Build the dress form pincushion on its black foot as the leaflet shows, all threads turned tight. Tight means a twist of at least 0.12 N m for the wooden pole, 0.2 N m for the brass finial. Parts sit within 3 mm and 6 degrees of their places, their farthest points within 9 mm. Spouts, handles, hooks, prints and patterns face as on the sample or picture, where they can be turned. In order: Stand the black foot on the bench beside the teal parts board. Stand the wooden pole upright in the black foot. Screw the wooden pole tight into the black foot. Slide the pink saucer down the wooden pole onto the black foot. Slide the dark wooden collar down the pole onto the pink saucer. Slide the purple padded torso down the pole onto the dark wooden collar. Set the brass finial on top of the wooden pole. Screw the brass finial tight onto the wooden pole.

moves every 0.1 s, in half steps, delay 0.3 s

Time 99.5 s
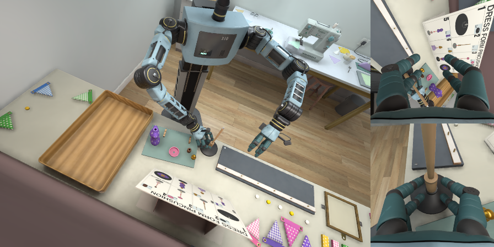C558 R571720353571560463454500411025t519480631i519521632m481521631r481479631e479634388 L606663323460577450447436445044t518530631i519469631m481470631r481530631e662622420

R499500502m500496500r500504500
Rt500506498i500491496m500492497r500508497
Rt500515494i500479489m500481491r500520490
Rt500522490i500468482m500472484r500529483
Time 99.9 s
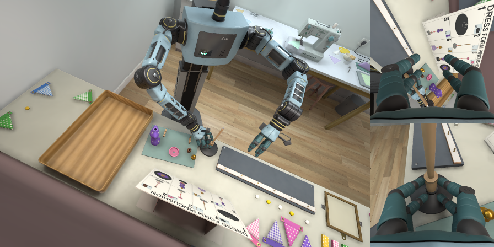C558 R571721353571560463454500411021t519479631i519516631m481517631r481484631e479634388 L606663323460577450447436445044t518530631i519469631m481470631r481530631e662622420

Rt500522490i500468481m500477486
R499498504500502500500i500468481m500479488
R499498504500504500500
R499498504500508500500
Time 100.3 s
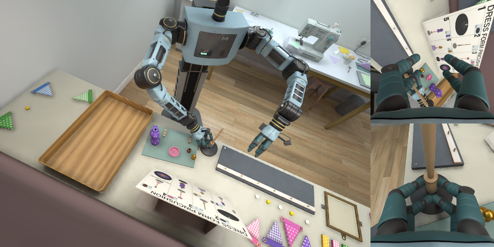C558 R571721353571560463454500411016t519482630i519514630m481506627r481496626e479634388 L606663323460577450447436445044t518530631i519469631m481470631r481530631e662622420

R501498506500514500500i500467481
R502498507500522500500
R504498508500532500500
R504498508500538500500
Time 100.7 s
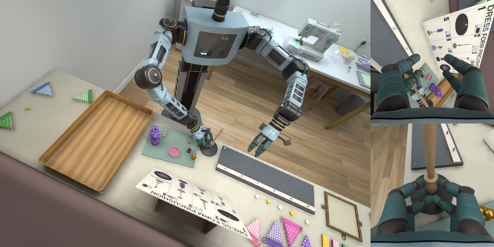C558 R571721353570560461451500413016t519482630i519514630m481506627r481495626e480633388 L606663323460577450447436445044t518530631i519469631m481470631r481530631e662622420

R504498508500542500500
R504498508500542500500
R505498507500542500500
R506498508500544500500
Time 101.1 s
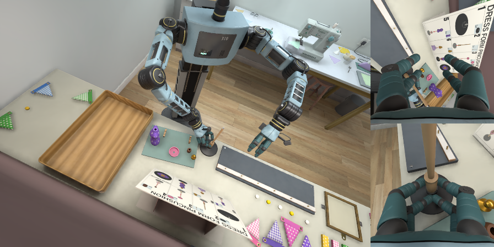C558 R571721354562560450437500422016t519483630i519514631m481506627r481495626e484632386 L606663323460577450446436445044t518530631i519469631m481470631r481530631e662622420

R505498507500544500500
R506498505500544500500
R506498505500544500500t500520492i500466479m500479487
R506498505500544500500
